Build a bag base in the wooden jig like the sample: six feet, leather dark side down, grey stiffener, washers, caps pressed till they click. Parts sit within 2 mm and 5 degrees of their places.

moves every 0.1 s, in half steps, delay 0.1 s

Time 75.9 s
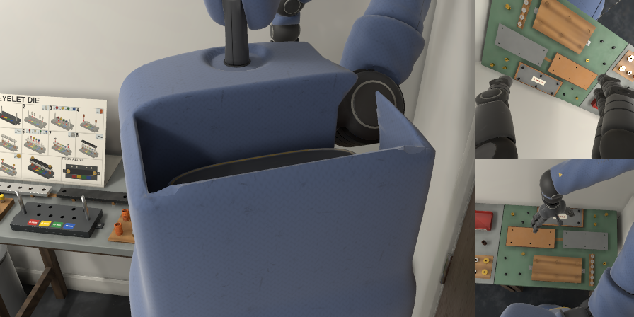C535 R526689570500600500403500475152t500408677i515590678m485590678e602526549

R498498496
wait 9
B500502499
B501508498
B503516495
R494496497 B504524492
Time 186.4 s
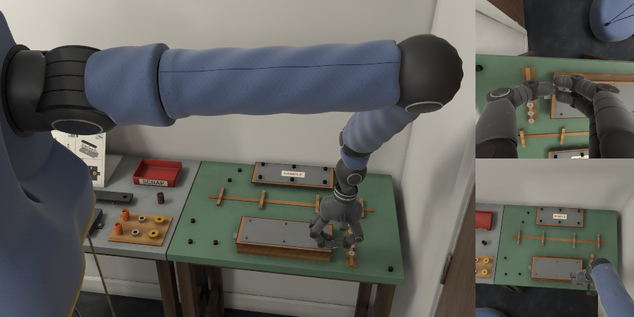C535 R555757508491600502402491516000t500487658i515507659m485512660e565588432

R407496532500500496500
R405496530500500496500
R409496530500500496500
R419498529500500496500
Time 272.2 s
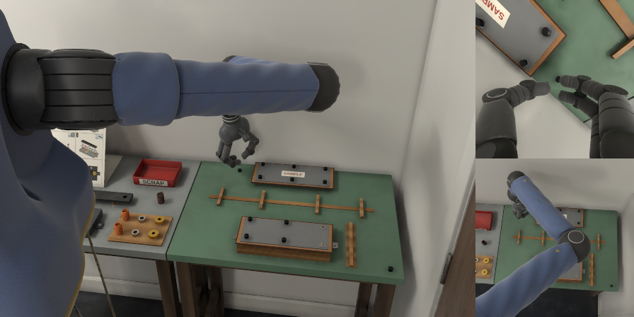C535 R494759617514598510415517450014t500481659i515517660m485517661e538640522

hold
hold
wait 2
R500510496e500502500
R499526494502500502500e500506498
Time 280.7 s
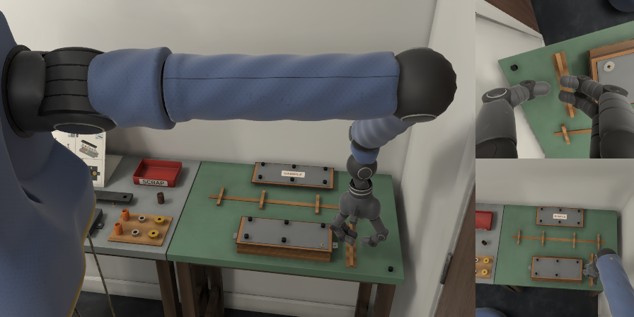C535 R579759511506600497413507548013t500481659i515517660m485518661e566596437

R574496434503520508500
R561496447505518506500
R546496459502514504500
R529496471502510502500
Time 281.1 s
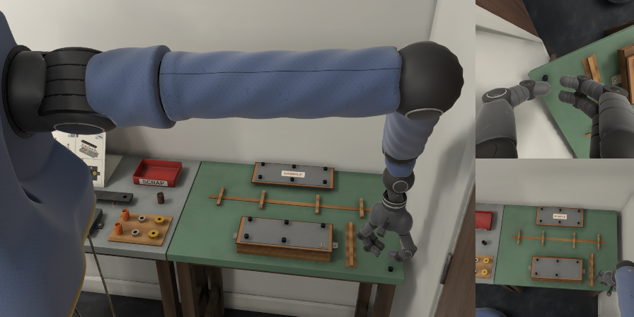C535 R594759499501600500420501561013t500481659i515517660m485518661e565590431

R515496486
hold
R498496498500500500500
hold
hold
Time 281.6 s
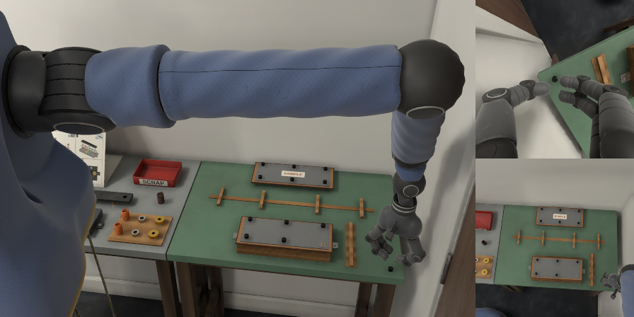C535 R597759496500600500422500563013t500481659i515517660m485518661e565589430

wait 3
R496512498
R496528498
R496546498
R498552498
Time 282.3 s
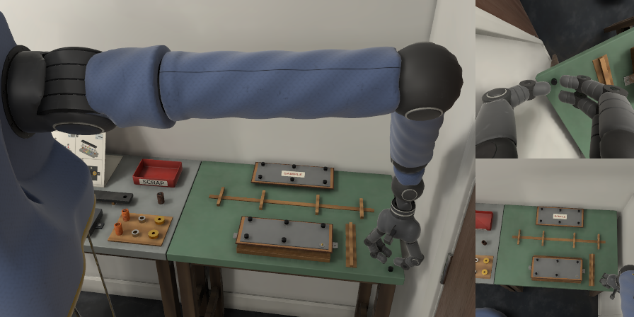C535 R597763496500600500422500563013t500481659i515517660m485518661e565591431

R498544498
R498526496
R498510496
hold
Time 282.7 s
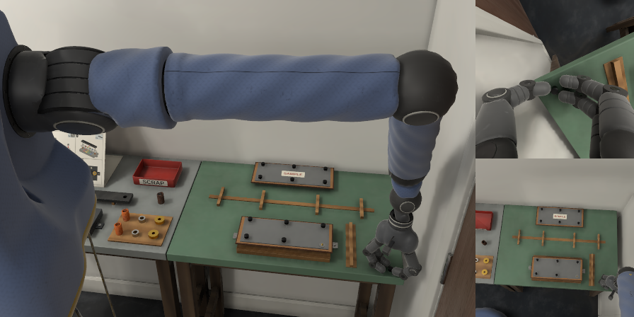C535 R597772496500600500422500563013t500481659i515517660m485518661e566596436

hold
Rt500504500i500496500m500495499
Rt500505500
Ri500495500m500495500
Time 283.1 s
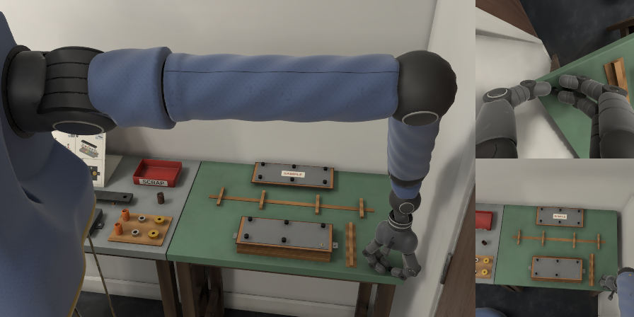C535 R597772496500600500422500563009t500483659i515515660m485515660e566596436

Rt500499500i500495500m500500501
Ri500495500
Ri500495500m500500499
Rt500501499i500501500m500498499
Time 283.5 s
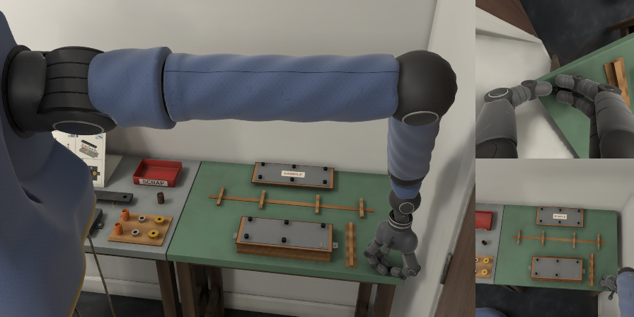C535 R597772496500600500422500563006t500483659i515509660m485514661e566596436

Rt500503498i500500499m500497498
Rm500497499
Rt500503499m500497499
hold
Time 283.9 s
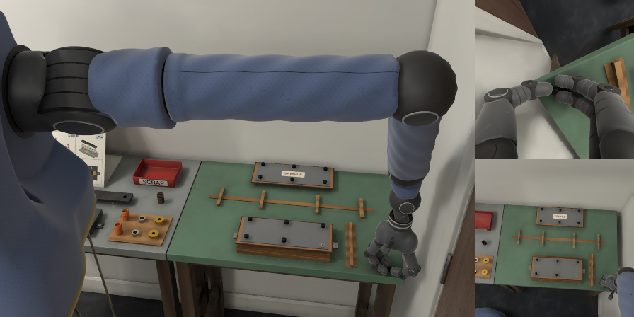C535 R597772496500600500422500563004t500485658i515509659m485513660e566596436

hold
R498476498t500503499m500497499
R498456500i500499500
R490438503
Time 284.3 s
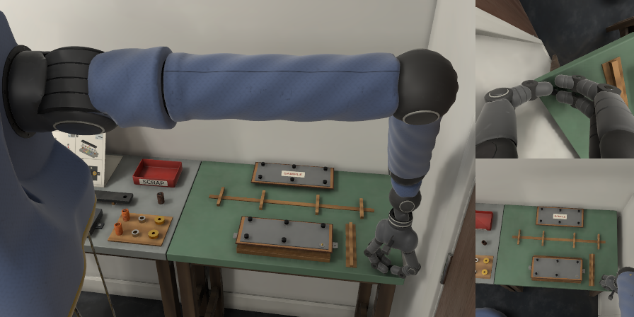C535 R597768496500600500422500563004t500485658i515509659m485514660e566594434

R475432507e495478472
R454444517e498488478
R434464527
R419480537
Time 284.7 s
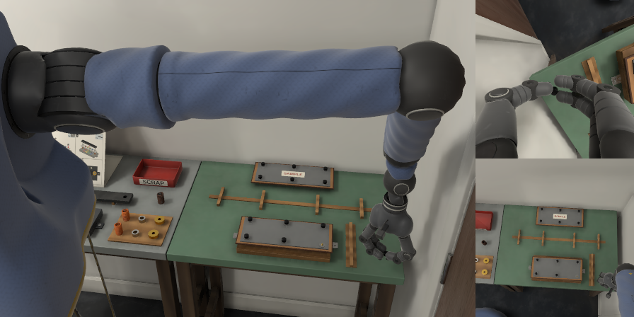C535 R590757499500600501422500563003t500485658i515508659m485514660e565589429

R409496536
R411498537
R411498535
R411496533
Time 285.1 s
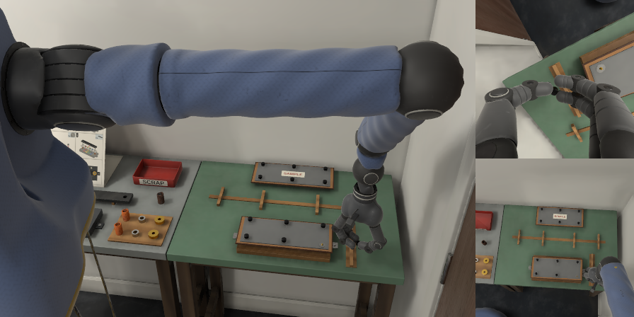C535 R572757507500600500422500563003t500485658i515508659m485514660e565590430

R413496535500500502500
R423498532
R436498525
R455496517
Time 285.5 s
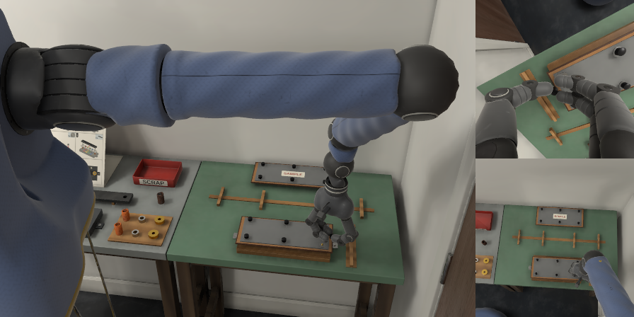C535 R556757514500600500422500563003t500485658i515508659m485514660e566594435

R473496509
R486496503
hold
hold
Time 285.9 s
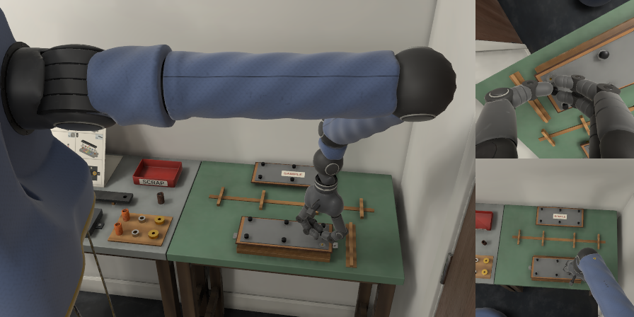C535 R551757516500600500422500563003t500485658i515508659m485514660e566596437

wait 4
R497498490
R496500482
R498512480
R498522482
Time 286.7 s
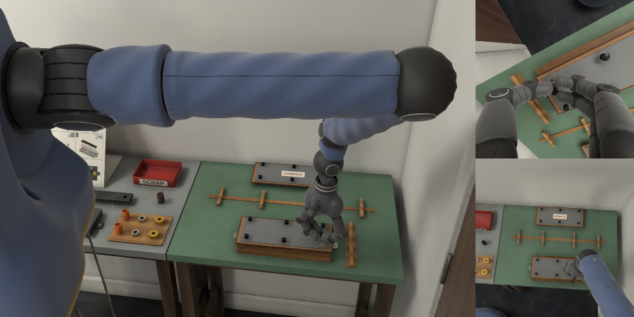C535 R551757515500600500422500563003t500485658i515508659m485514660e566595437

R497522490
R497514494
R498508496
R498506498
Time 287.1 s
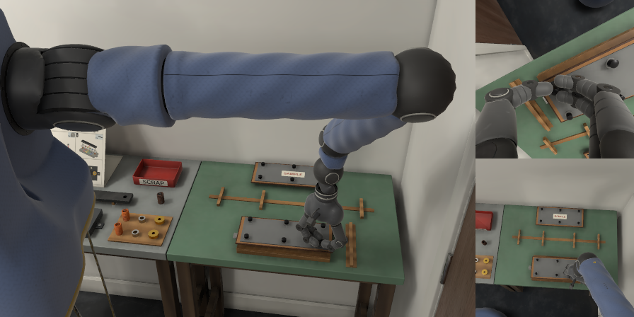C535 R551762513500600500422499563003t500485658i515508659m485514660e566596438

hold
hold
hold
Rt500502499
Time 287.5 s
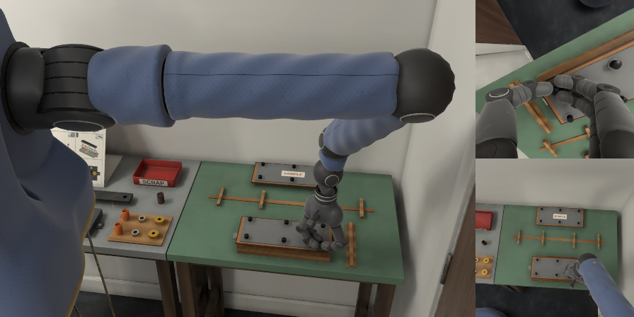C535 R551763513500600500422499563003t500485658i515508659m485514660e566597438

Rt500501500m500499500
Rt500499500i500501500m500501500
Rt500498500i500503500m500502500
Rt500496500i500504500m500504500
Rt500496500i500504500m500504500
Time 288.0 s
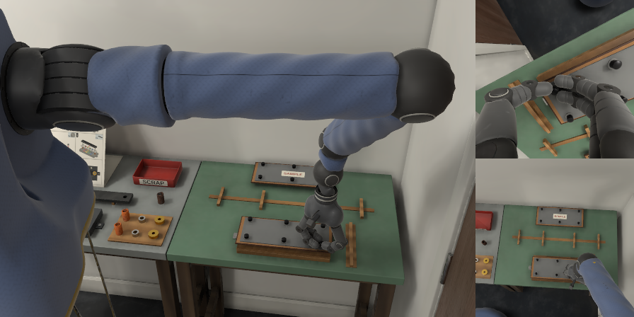C535 R551763513500600500422500563005t500484659i515509659m485515660e566597438

Rt500498500i500506500m500502500
Ri500505501
R498494498i500504501
R498478498
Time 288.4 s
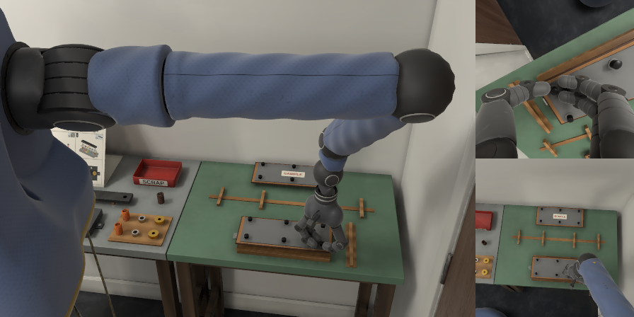C535 R551763513500600500422499563013t500481659i515515659m485518660e566597438

R498460498t500496500i500505501m500503500
R496442498500496500500t500488500i500513500m500512500
R490436499500492500500t500482503i500520505m500519505
R484448502500482502500t500483510i500520514m500520514
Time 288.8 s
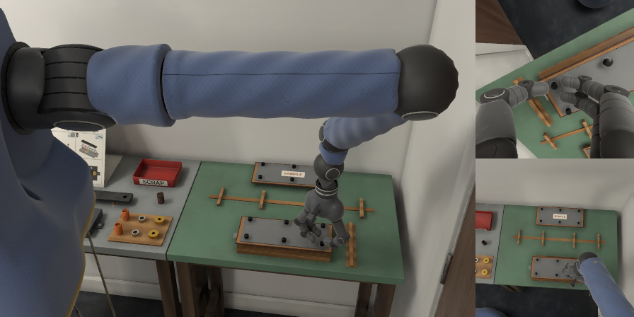C535 R550756513500600500422500562022t500477659i515521660m485522660e566593435

R481466506502474502500t500483516m500513513
R477484508502468504500i500506508m500507508
R475492509500466504500i500505504m500505504
R475496507500466504500i500504503
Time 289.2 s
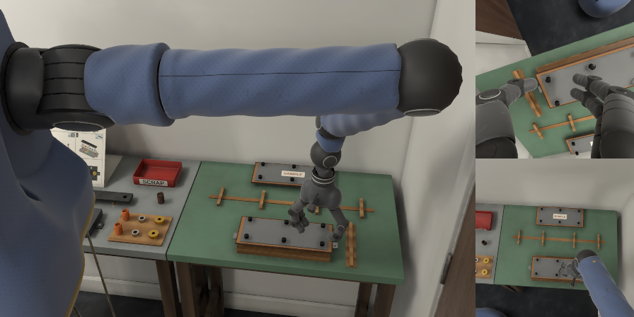C535 R547748514498600501412498548064t500455674i515542674m485542674e565590432

R473498507502466502500
R474498505502470502500
R480498504500476502500
R486496501500484502500
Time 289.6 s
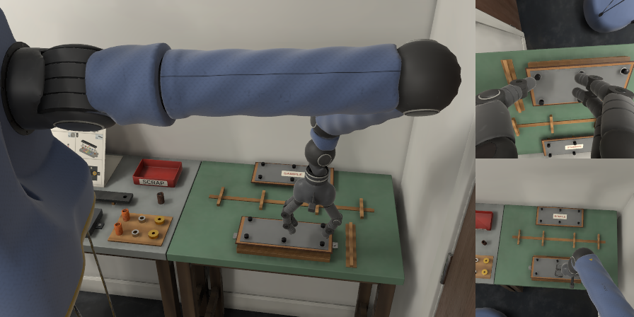C535 R542748516496600501403495525070t500453676i515546677m485546676e566591434

R490496501500490502500
hold
R498498500500498500500
hold
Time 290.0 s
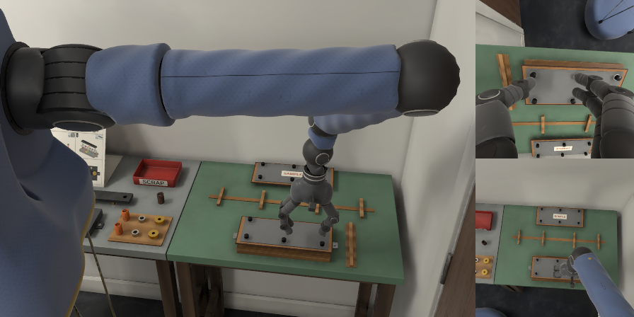C535 R540748516494600501402494517070t500453675i515546677m485546676e566592435

R498496498
hold
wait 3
R498510498
R496522500502500502500
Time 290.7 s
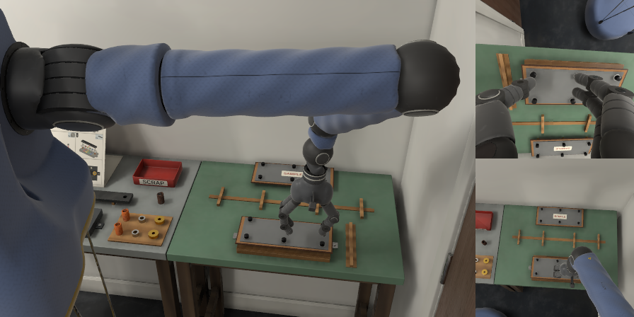C535 R540748516494600501401494516070t500453675i515546677m485546676e566592435

R496528500
R498528498
R498530498
R498530496
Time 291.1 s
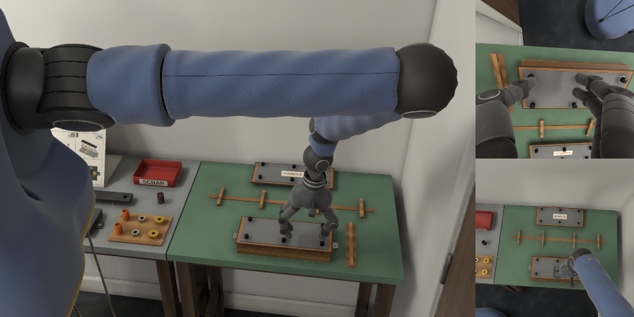C535 R540754517493600502402493516070t500453675i515546677m485546676e566594437

R496532496
R496538496500498502500t500498501
R496536496t500497502
Rt500496503
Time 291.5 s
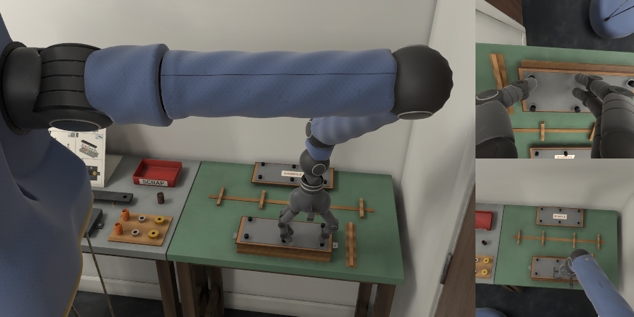C535 R540757517498600501401498516067t500456673i515546677m485546676e566596440

Rt500495504
R494532499t500494504
R492524499t500492505
R488486499t500491505
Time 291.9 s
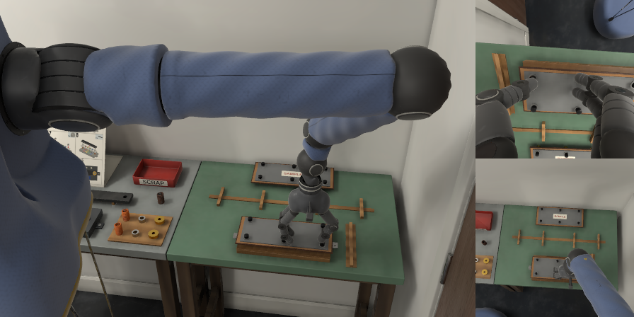C535 R541757517501600501401501516066t500457673i515546677m485546676e566597440

R486448501t500491505e497472468
R493448511t500497501e499482470
R498468522t500503498e499498494
R503490548t500504498
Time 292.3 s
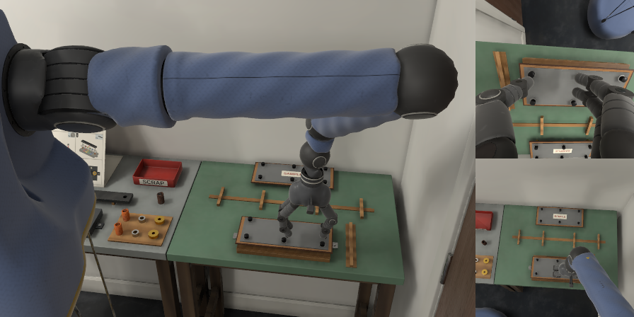C535 R540751518496600501401496516075t500448678i515546677m485546676e566594436

R509502565
R513504567t500501499
R512506555
R508506535
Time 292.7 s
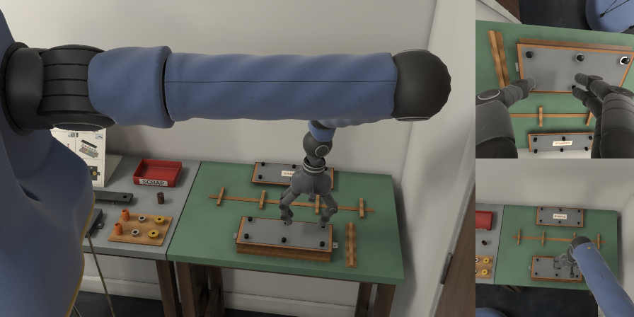C535 R541750530494600501401494515071t500452676i515546677m485546676e566599443

R502506520
R499508506
R498510500
R498512498
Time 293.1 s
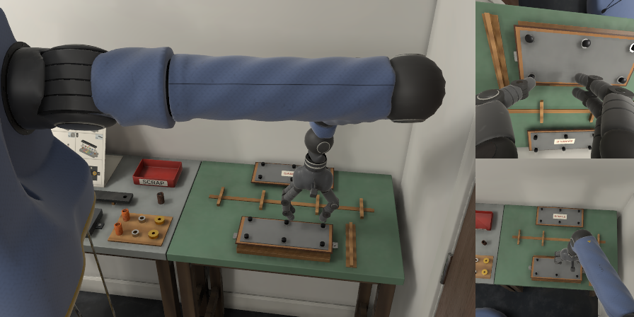C535 R543753535494600501401494516071t500452675i515546677m485546676e566603447

R498512500
R498518500
R500524498
R498530496t500500501
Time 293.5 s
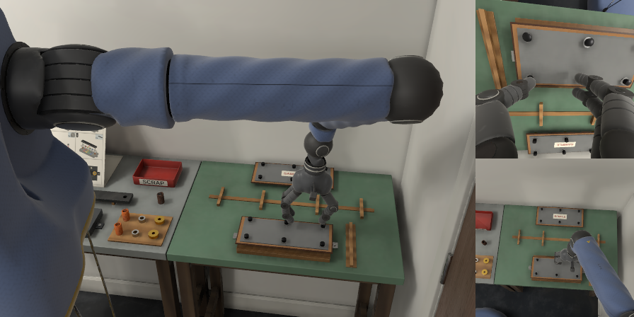C535 R543756536494600501401494516070t500453675i515546677m485546676e566604449

R496536496
R494536497
Rt500497503
Rt500496504
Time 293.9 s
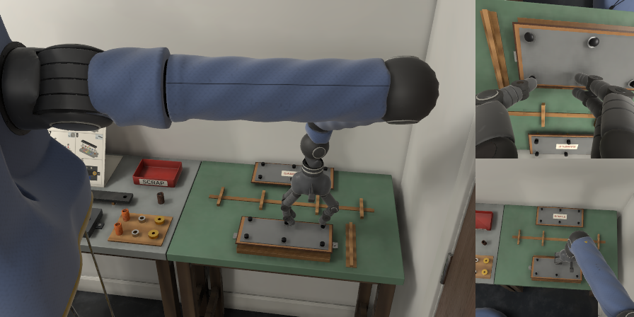C535 R544757535499600501401499516067t500456673i515546677m485546676e566605450

Rt500495504
R492524499
R488486499t500493504
R484448500t500493504
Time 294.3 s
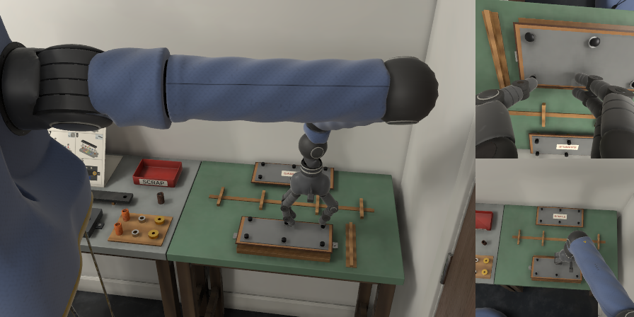C535 R544757535500600501401500516067t500456674i515546677m485546676e566606450

R478446500t500498501
R466468498t500502499
R446490502t500503498
R428498507
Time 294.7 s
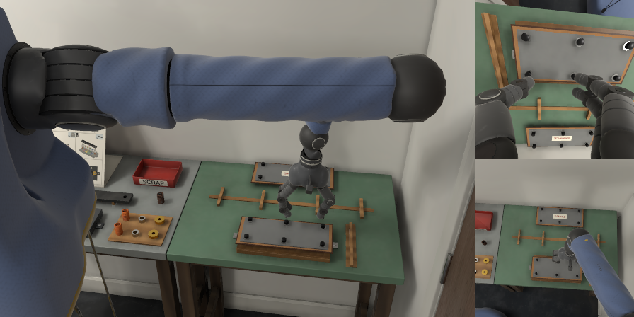C535 R538749536495600501401495516072t500451677i515546677m485546676e566603448

R423504512t500501499
R425506512
R433506509
R444504506
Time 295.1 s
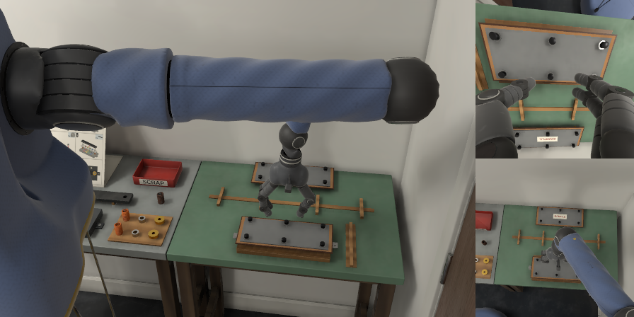C535 R525750538494600501401494516071t500453675i515546677m485546676e566607452

R462504502
R476506500
R488510499
R496512500
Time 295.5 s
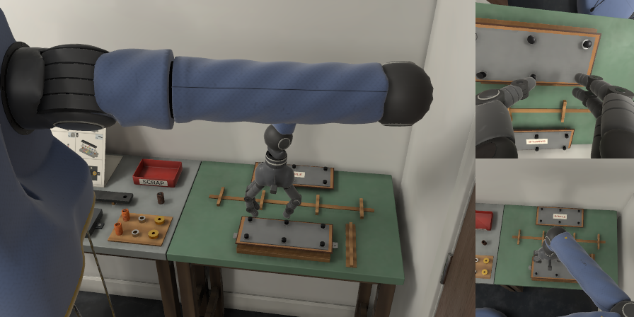C535 R516752539494600501401494516070t500453675i515546677m485546676e566610456

R498510500
R498510498
R498518498
R498524498
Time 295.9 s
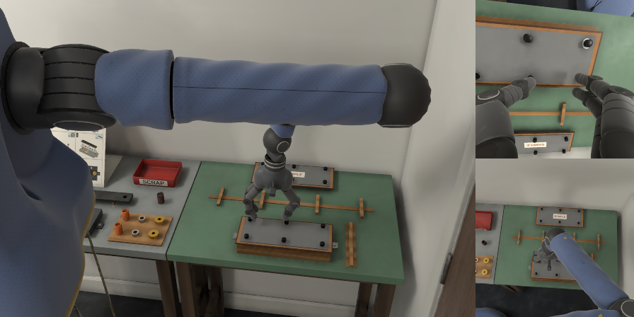C535 R516755540494600501401494515070t500453675i515546677m485546676e565612458

R496530498
R496538498
R498536498t500499502
Rt500498503
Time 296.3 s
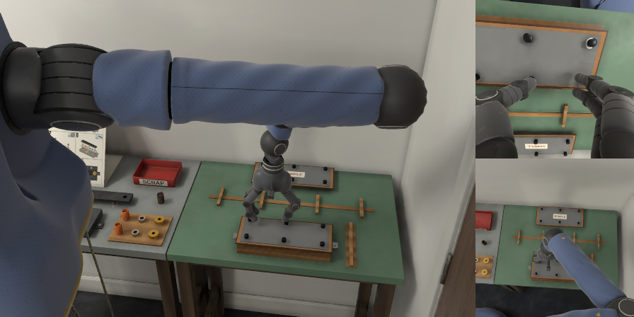C535 R516757540498600501401498516069t500455673i515546677m485546676e565614459

Rt500497504
Rt500496504
R492524497t500495504
R488484499t500493505
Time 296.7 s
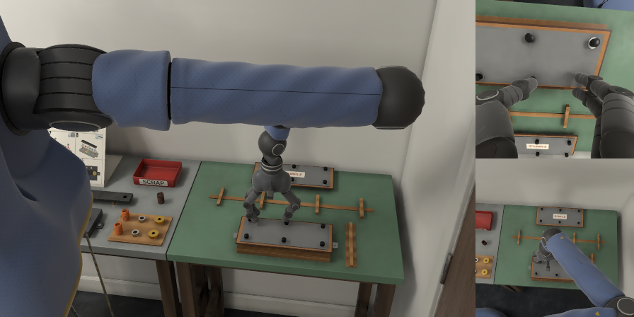C535 R517757540500600501401500516067t500457673i515546677m485546676e565614460

R486446497
R489446487501500512500t500498501
R491470467t500502498
R488494443t500503498
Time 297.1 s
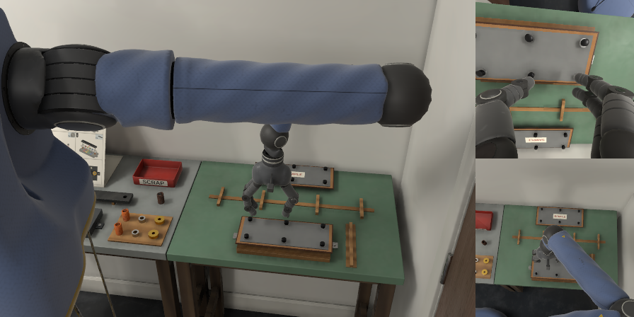C535 R515750540496600501401495516073t500450678i515546677m485546676e566610456

R491500429
R491504431
R492506445
R494510462
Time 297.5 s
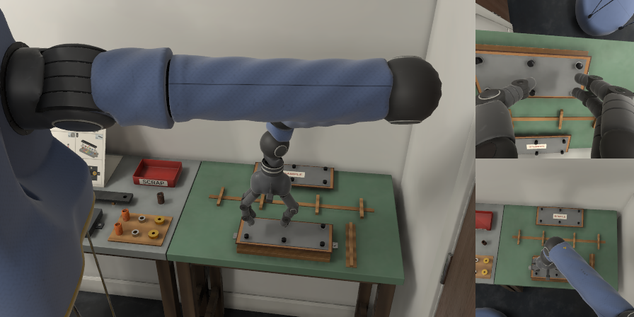C535 R513750525494600501401494516070t500453676i515546677m485546676e566603447

R496510476
R497512486
R497512494
R498510498
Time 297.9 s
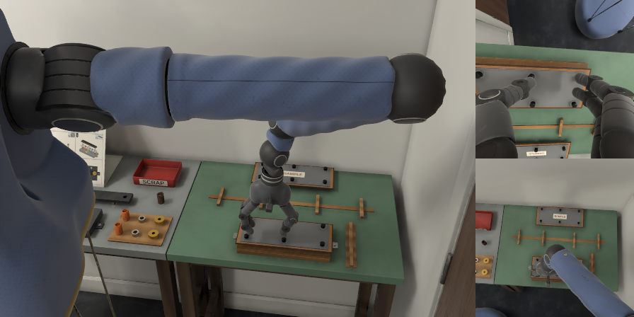C535 R513753521494600501401494516070t500453676i515546677m485546676e566602446

R498510500
R498518498
R498524498
R496532498
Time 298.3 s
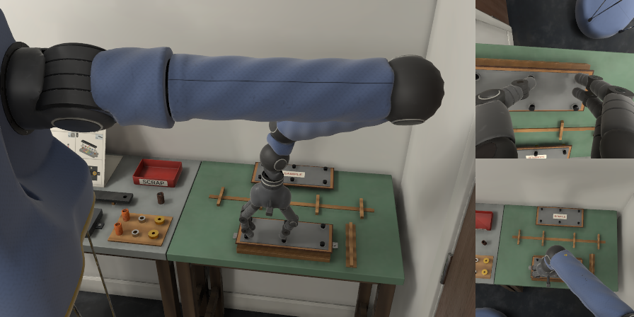C535 R513755521494600501401494516070t500453675i515546677m485546676e566604447

R496538498
R496536498
Rt500498502
Rt500497503
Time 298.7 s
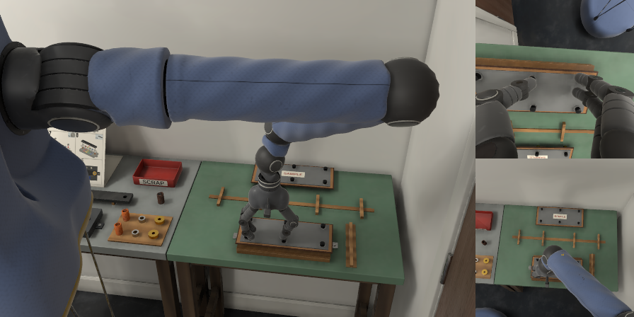C535 R513757521499600501401499516068t500455673i515546677m485546676e566606450

hold
Rt500496504
R494524497
R490484499t500495504
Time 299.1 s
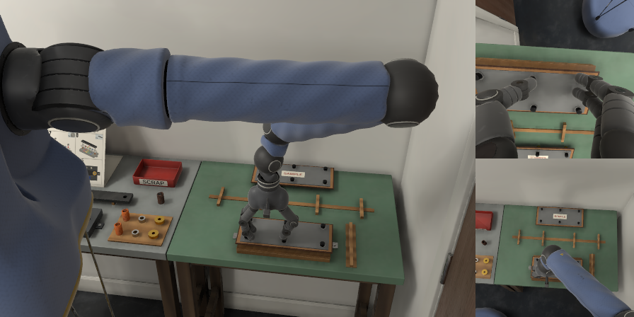C535 R513757521501600501401500516068t500455673i515546677m485546676e566607450

R484448500t500495504
R478448500t500499501
R468470499t500502499
R446492504
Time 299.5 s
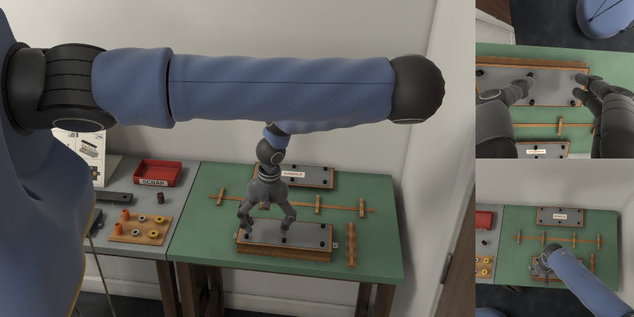C535 R511750522495600501401495516073t500450677i515546677m485546676e566603447

R431498509
R423502512t500501499
R423504510e495538547
R433506509
